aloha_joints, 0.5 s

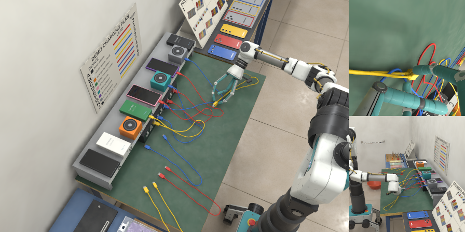R joints 6 55 -2 79 106 -82 -88, 476 -416 12, 21 76 -62, 17 59 79, 46, tips 0 53 154, 15 9 199, -15 9 199. Torso joints 433. Base. Camera 223 572 1385, 25 -49 -83, -90 -44 -1
[0.102, 0.956, -0.035, 1.375, 1.858, -1.439, -1.528, 0.27, 0.000, 0.053, 0.154, 0.015, 0.009, 0.199, -0.015, 0.009, 0.199, 0.433, 0.000, 0.000, 0.000]

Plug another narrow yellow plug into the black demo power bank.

[0.068, 0.958, -0.014, 1.393, 1.863, -1.408, -1.517, 0.26, 0.000, 0.053, 0.154, 0.016, 0.009, 0.199, -0.016, 0.008, 0.199, 0.433, 0.000, 0.000, 0.000]
